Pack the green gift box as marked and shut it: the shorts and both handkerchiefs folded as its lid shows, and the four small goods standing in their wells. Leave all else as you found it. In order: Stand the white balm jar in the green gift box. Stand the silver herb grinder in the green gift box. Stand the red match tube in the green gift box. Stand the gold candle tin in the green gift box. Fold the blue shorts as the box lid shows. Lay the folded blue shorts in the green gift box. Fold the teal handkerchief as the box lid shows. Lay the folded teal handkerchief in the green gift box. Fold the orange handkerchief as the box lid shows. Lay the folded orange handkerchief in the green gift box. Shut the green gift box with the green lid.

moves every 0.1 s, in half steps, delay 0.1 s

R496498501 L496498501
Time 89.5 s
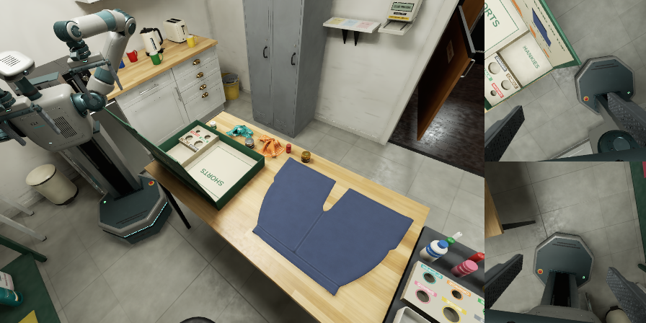C547 R265644435500600500409500458128e197592388 L327628489500600500409500458128e341579570

B499502499
B495506496
B490511491
B485517487
L499498508 B480523484
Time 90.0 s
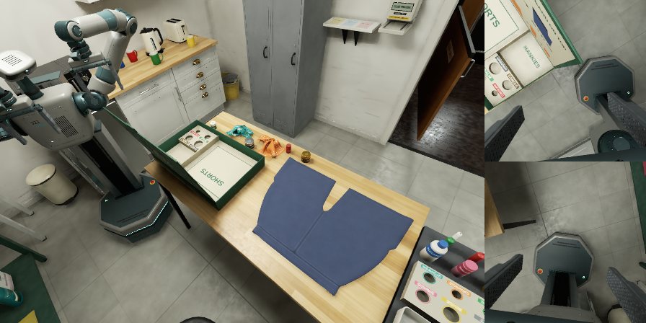C547 R265644439500600501408500460128e196592394 L328628491500600500408500460128e345579573

B475529480
B472534476
B468538473
B465542470
B462546467
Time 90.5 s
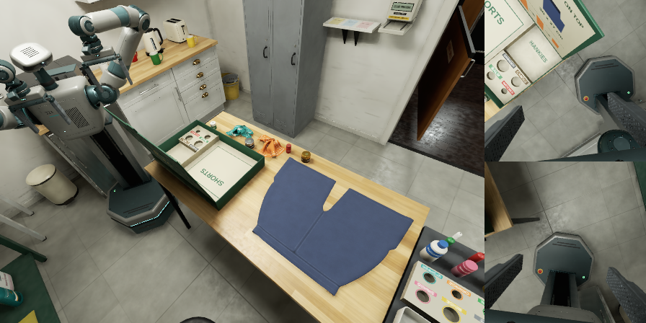C547 R269644456500600500405500468128e196592413 L336628502500600500405500468128e357579581

B460549465
B458551463
B457553462
B456554462
B455554461
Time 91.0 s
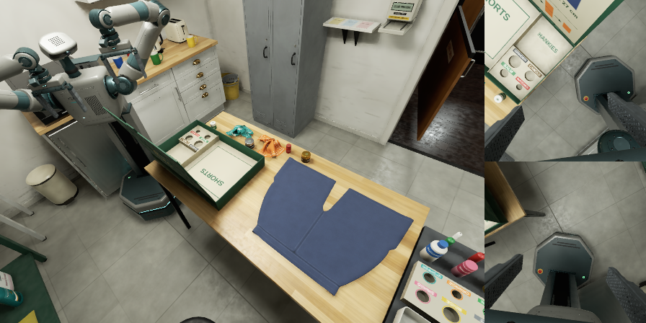C547 R278644484500600500402500483128e200592455 L352628520500600500402500483128e387579595

R498500501 B455554461
B456554462
B457552463
B459550464
B461547466
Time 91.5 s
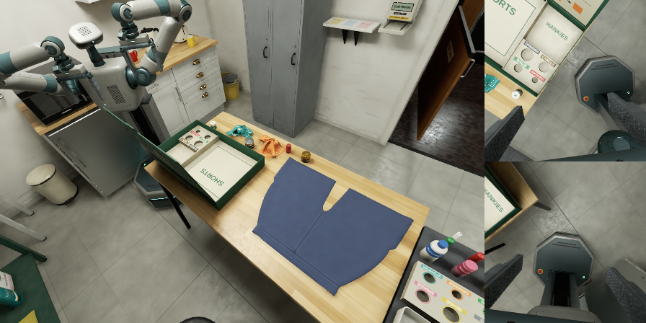C547 R291644509500600500400500497128e210592492 L369628534500600500400500497128e415579603

B464544468
B467540471
B470536475
B474531478
B478525481
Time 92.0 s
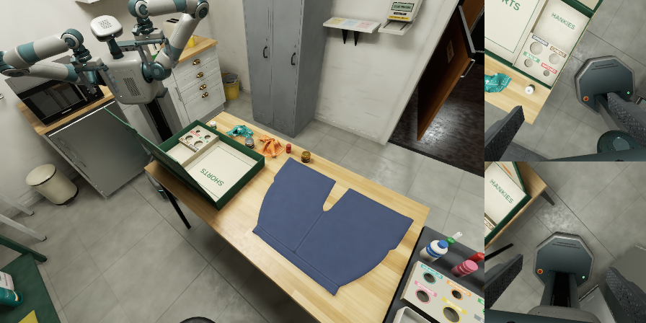C547 R303644526500600500400500508128e220592518 L383628542500600500400500508128e435579606

B483520485
B488515490
B492509494
hold
hold
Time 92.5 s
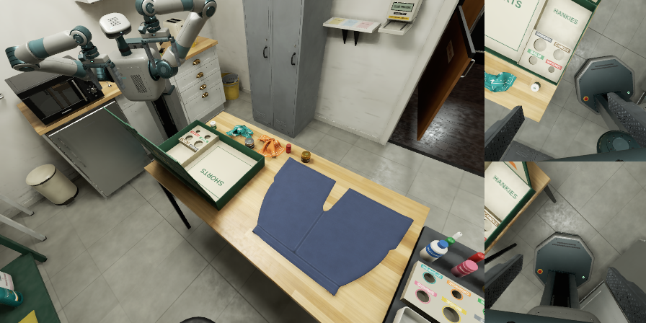C547 R307644531500600500401500511128e223592526 L388628545500600500401500511128e442579606

hold
hold
hold
R501498504
B498501499
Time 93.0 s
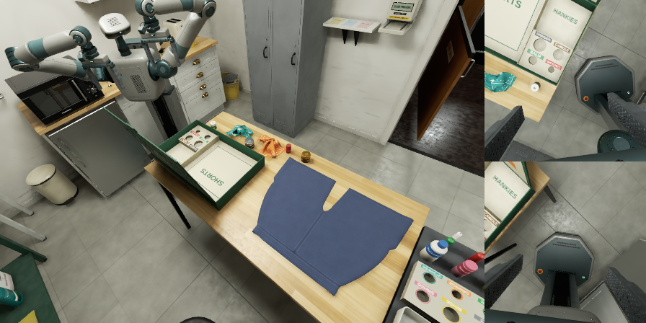C547 R307644531500600500401500511128e224592526 L388628545500600500401500511128e442579607

B492504495
B484508490
B475512485
B468516480
B461520476
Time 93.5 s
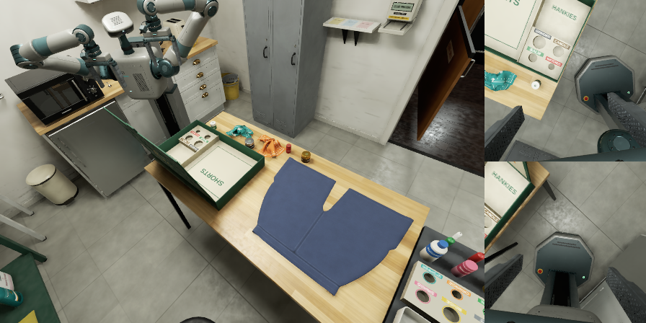C547 R308645539500600501401500515128e225592535 L389628549500600500401500515128e446579609

B455523473
B450526469
B446528466
B443530464
B441531463
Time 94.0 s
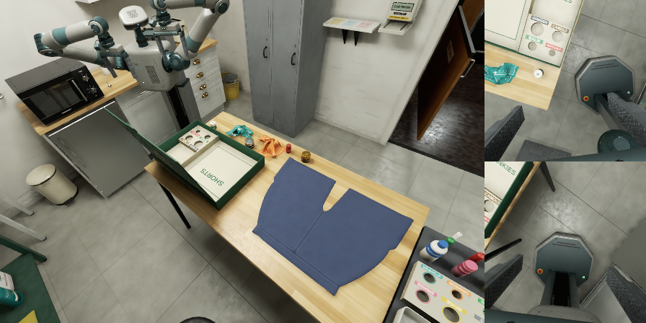C547 R318644567500600500404500527128e235592576 L399628567500600500404500527128e464579619

B439532462
B439532462
B440531463
B442530465
B445529466
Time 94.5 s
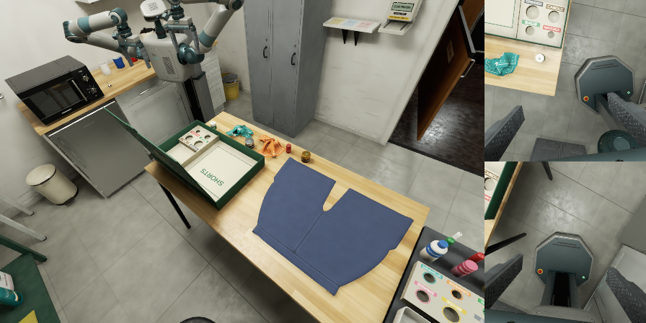C547 R332644596500600500409500541128e251592617 L413628585500600500409500541128e484579627

B450526468
B455523472
B461520476
B467517480
B474513484
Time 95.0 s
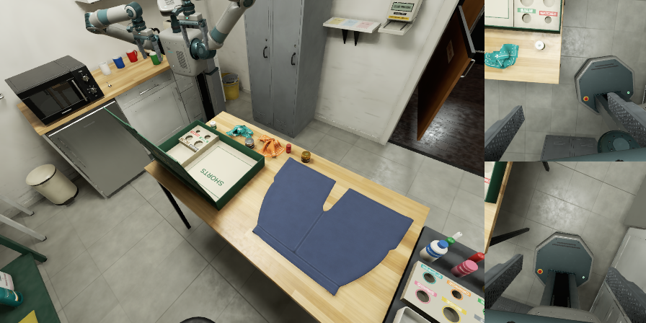C547 R345644616500600500413500550128e266592644 L424628596500600500413500550128e499579631

B482509489
B490505494
B496503497
B494507497
B487515494
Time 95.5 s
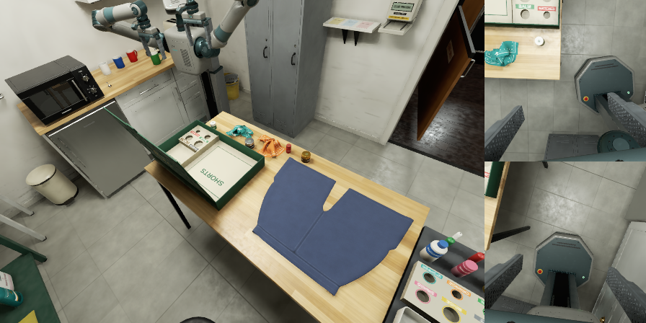C547 R348645620500600500415500552128e271592651 L426628598500600500415500552128e503579631

B479524490
B473531487
B467538485
B463543483
B460547481
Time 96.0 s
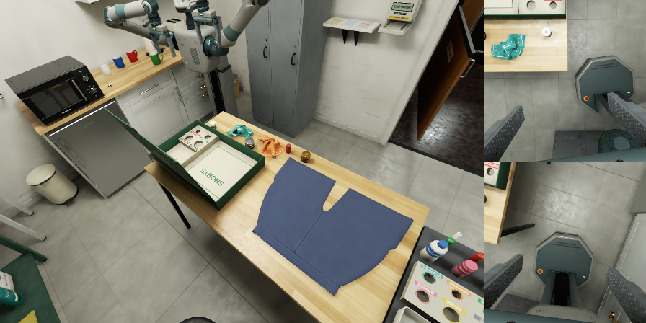C547 R369644626500600500417500556128e293592660 L446628600500600500417500556128e524579629

B459549480
B458549479
B459548480
B461546481
B464542483
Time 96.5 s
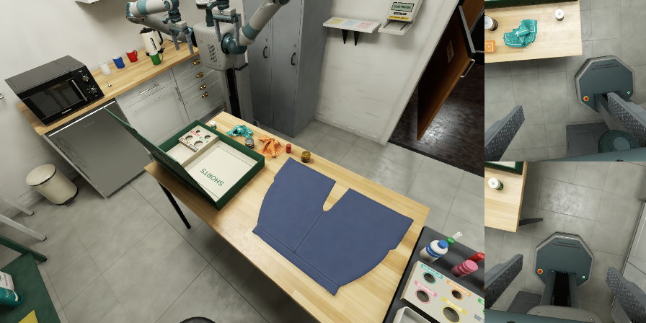C547 R395644632500600500422500562128e318592670 L470628601500600500422500562128e547579625

B469536485
B475530488
B481522491
B488514494
B495506498
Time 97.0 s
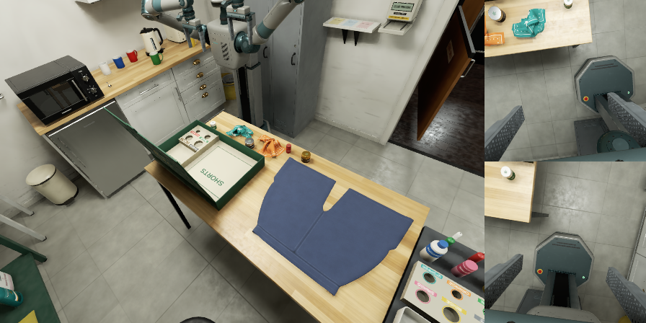C547 R414644635500600500425500566128e342592678 L488628600500600500425500566128e567579620

B499505500
B500513500
B500523500
B500533500
B500542500
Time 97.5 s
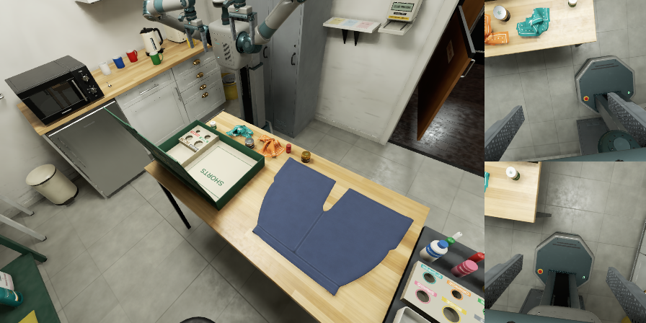C547 R418644631501600500425501566128e346592675 L492628596501600500425501566128e572579616

B500549500
B500554500
B500558500
B500561500
B500562500
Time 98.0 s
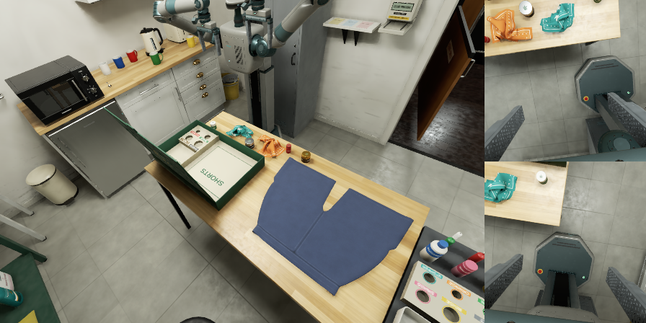C547 R443644609500600500425500566128e372592652 L517628574500600500425500566128e598579593

B500562500
B500561500
B500558500
B500553500
B500546500
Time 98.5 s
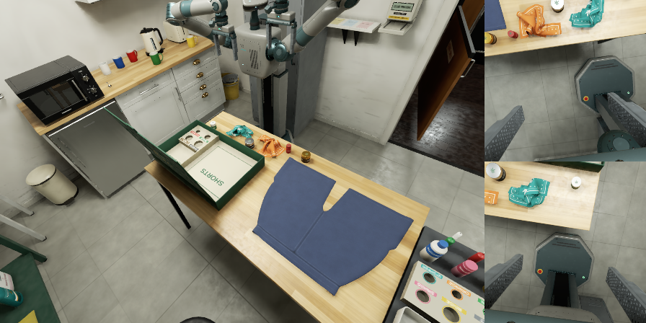C547 R468644587500600501425500566128e396592631 L542628552500600500425500566128e622579572

B500539500
B500531500
B500522500
B500512500
hold
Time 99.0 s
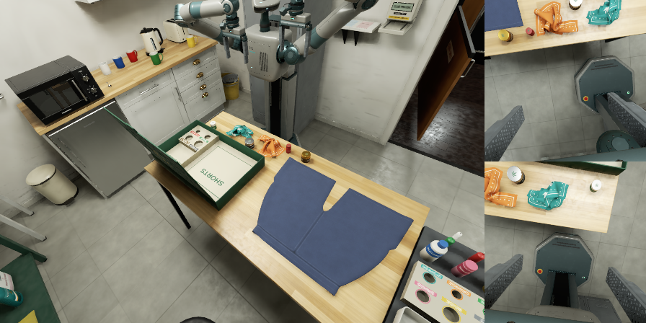C547 R480644577500600501425500566128e408592621 L554628542500600500425500566128e633579562

hold
hold
hold
hold
hold
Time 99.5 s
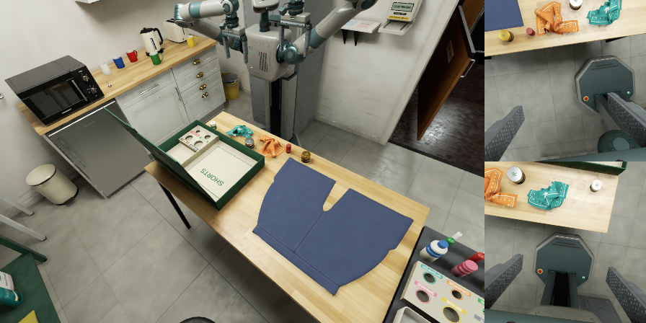C547 R479644577500600500425500566128e408592621 L553628542500600500425500566128e633579562

hold
hold
hold
B501505500
B502516500
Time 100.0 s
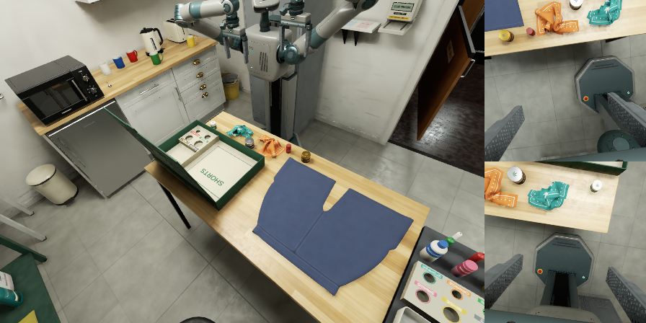C547 R479644578500600500425500566128e408592621 L553628543500600500425500566128e633579562

B504528500
B506538500
B507547500
B508554500
B509558499
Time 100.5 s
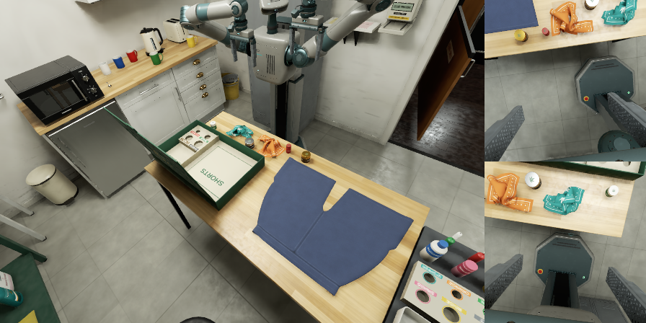C547 R492645562500600500425500566128e419592608 L566628527500600500425500566128e644579549

B509559499
B509558500
B508555500
B507549500
B506541500
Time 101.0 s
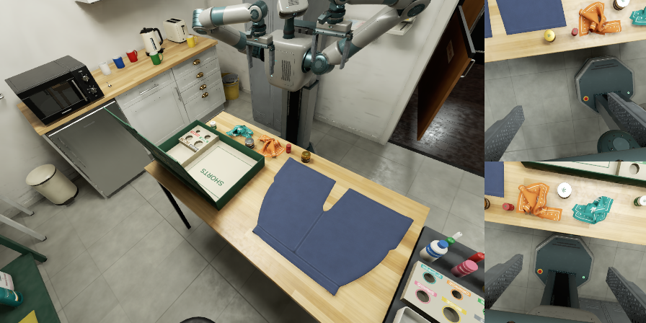C547 R513645538500600501425500566128e439592584 L586628502500600500425500566128e665579525

B505532500
B503521500
B502509500
R498498507 B504507500
B510517500
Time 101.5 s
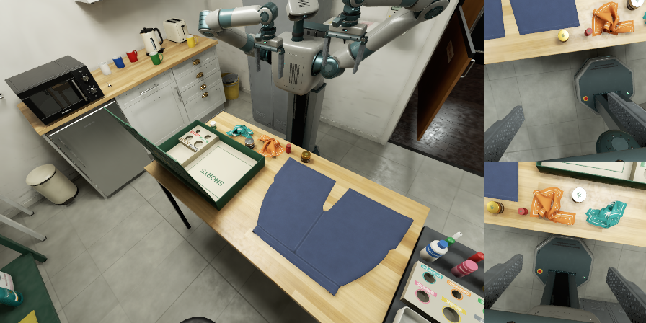C547 R520644528500600500425500566128e449592572 L594628493500600500425500566128e674579512

B517530500
B523541500
B527548500
B528549500
B526545501
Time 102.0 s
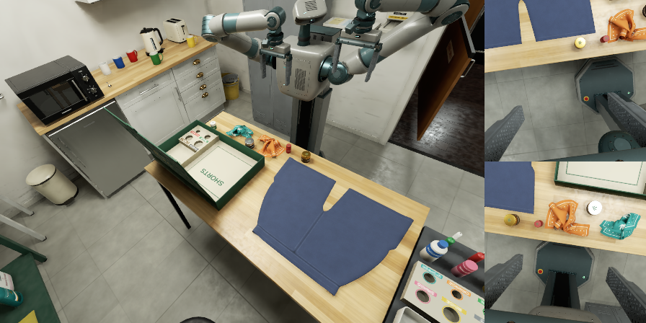C547 R528645506500600501425500566128e456592553 L602629471500600500425500566128e681579494

L497494515 B521537501
B515527500
B508514500
hold
hold
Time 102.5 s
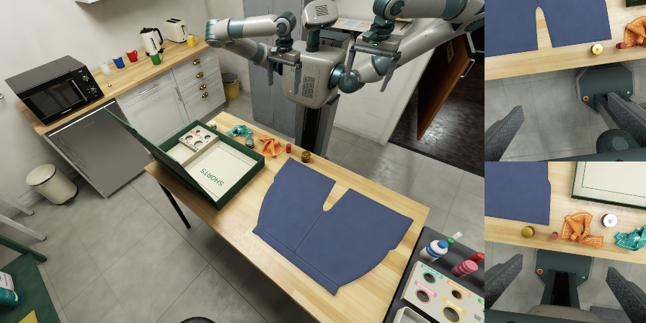C547 R534644489500600501425500566128e462592534 L608628454500600501425499566128e688579475

hold
hold
hold
hold
hold
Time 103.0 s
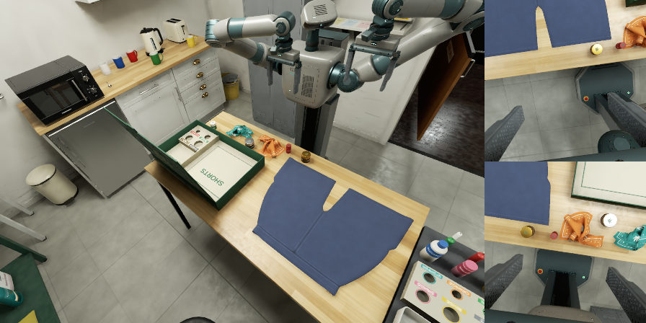C547 R534644490500600501425500566128e462592534 L608628455500600500425500566128e688579475

hold
hold
hold
hold
R496502501498500501500
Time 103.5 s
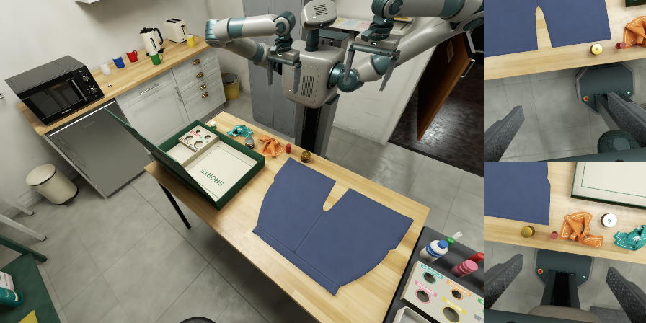C547 R533644490500600500425500566128e462592534 L607628455500600500425500566128e688579475

R465516494487500510500
R431530485477500520500
R408540480470500526500
R402542477468500527500
R402542475466500529500e462512542
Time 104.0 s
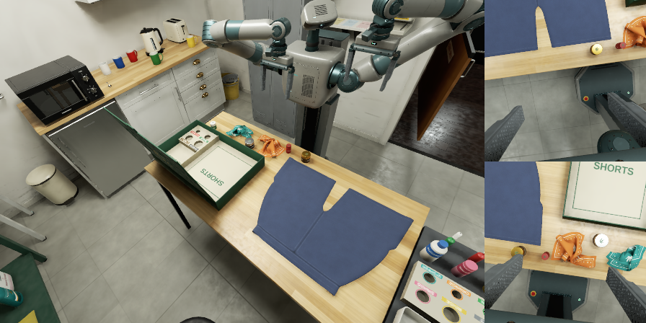C547 R519651486486598484425500566128e456594540 L607628455500600500425500566128e688579475

R404542473468500530500
R403540476468500530500
R403538476466500529500
R402538477466500529500
R403538479466500529500
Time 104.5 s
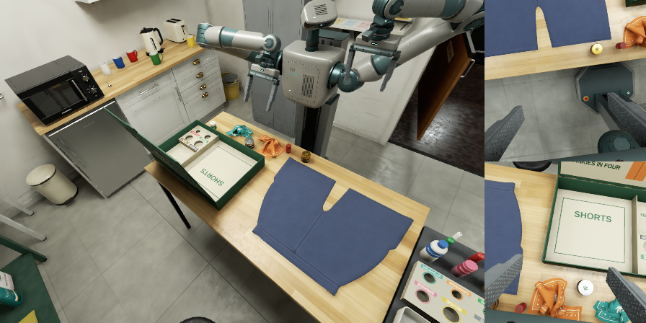C547 R497661480466585461425500566128e447600548 L608628455500600500425500566128e688579475

R404538478466500529500
R406538477468500530500e461548525
R406536477468502530500e462552522
R406536479466502529500e461560525
R406534479466500529500
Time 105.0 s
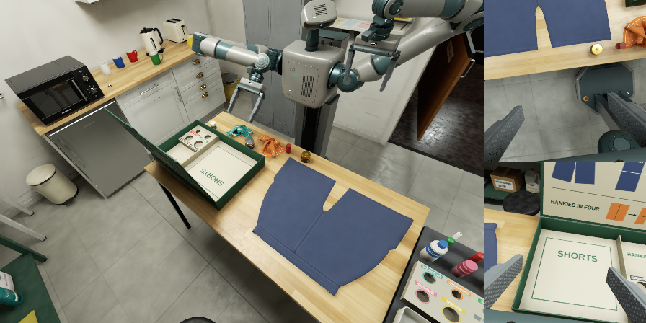C547 R478669474450566443425500566128e439608553 L607628455500600500425500566128e688579475

R411534483468500527500
R439522489479500519500
hold
hold
hold
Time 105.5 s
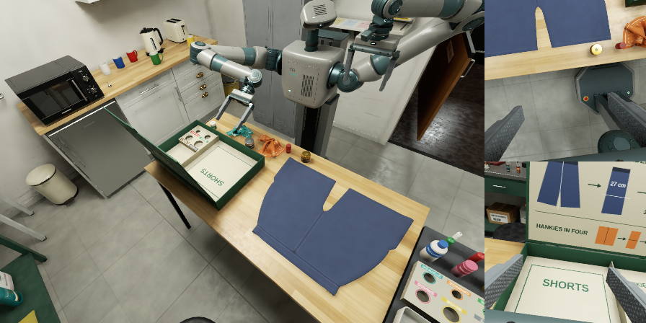C547 R463674471442547434425500566128e432621558 L607628455500600500425500566128e688579475

hold
hold
R498500504
hold
R498498507
